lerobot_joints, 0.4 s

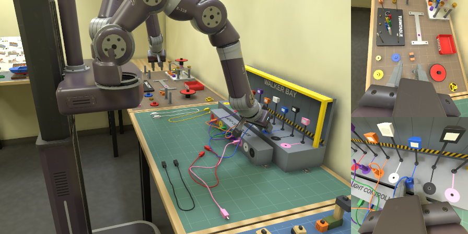R joints 8 39 58 64 -48 -35 18, 580 -170 100, 67 33 -66, 44 -90 1, 24. L joints 44 29 31 103 47 -26 -16, 346 559 187, 16 60 -78, 97 -23 3, 36. Torso joints 784. Base. Camera -3 -980 531, 26 89 -38, 96 -28 -1
{"right_j1.pos": 8.5, "right_j2.pos": 39.4, "right_j3.pos": 58.1, "right_j4.pos": 64.1, "right_j5.pos": -47.9, "right_j6.pos": -34.6, "right_j7.pos": 17.7, "right_grip.pos": 25, "left_j1.pos": 43.6, "left_j2.pos": 29.4, "left_j3.pos": 31.2, "left_j4.pos": 103.3, "left_j5.pos": 47.5, "left_j6.pos": -25.9, "left_j7.pos": -16.4, "left_grip.pos": 38, "t1.pos": 783.8, "forward.pos": 0.0, "left.pos": 0.0, "turn_left.pos": 0.0}

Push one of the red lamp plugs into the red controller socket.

{"right_j1.pos": 9.5, "right_j2.pos": 23.8, "right_j3.pos": 57.4, "right_j4.pos": 79.9, "right_j5.pos": -59.2, "right_j6.pos": -30.4, "right_j7.pos": 18.4, "right_grip.pos": 25, "left_j1.pos": 43.6, "left_j2.pos": 29.5, "left_j3.pos": 31.2, "left_j4.pos": 103.2, "left_j5.pos": 47.5, "left_j6.pos": -25.9, "left_j7.pos": -16.4, "left_grip.pos": 38, "t1.pos": 783.9, "forward.pos": -0.1, "left.pos": 0.0, "turn_left.pos": 0.0}
